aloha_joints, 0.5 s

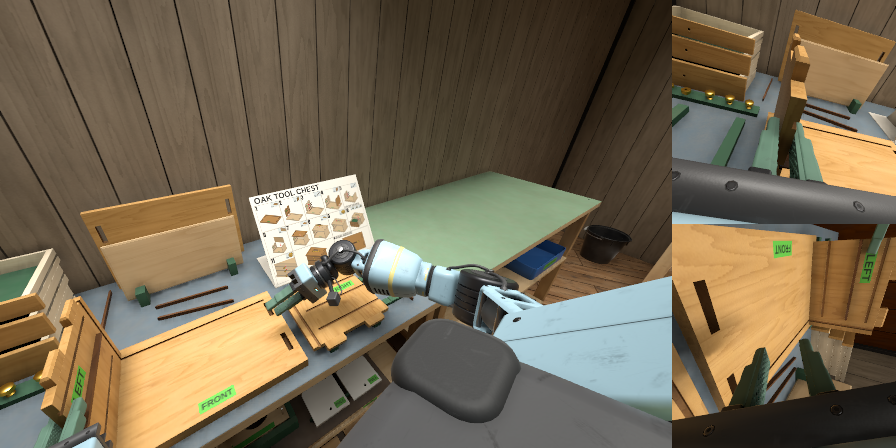R joints 52 55 -44 80 -57 56 -1, 544 -287 108, 33 83 -45, -8 50 86, 33. L joints 39 23 -50 117 -24 -57 57, 538 70 165, 96 -21 -18, -21 -98 3, 12. Torso joints 489. Base. Head -45 29. Camera 115 -64 599, 62 -62 -49, -71 -71 0
[0.677, 0.399, -0.871, 2.034, -0.426, -0.991, 0.992, 0.11, 0.914, 0.955, -0.760, 1.402, -0.991, 0.975, -0.020, 0.30, 0.489, 0.000, 0.000, 0.000, -0.788, 0.510]

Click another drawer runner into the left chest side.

[0.676, 0.403, -0.871, 2.038, -0.422, -0.986, 0.993, 0.00, 0.931, 1.167, -0.797, 1.425, -1.164, 1.021, -0.038, 0.30, 0.489, 0.000, 0.000, 0.000, -0.788, 0.509]
